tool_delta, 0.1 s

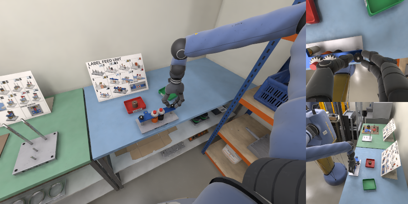R 122 568 561, -1 100 0, 97 1 24, 21, tips 0 -22 177, 15 22 178, -15 23 178. Base. Camera 673, 0 70 72, 100 0 0

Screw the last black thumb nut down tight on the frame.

R501500501499500549483t500508497i500495498m500495498 B500500500
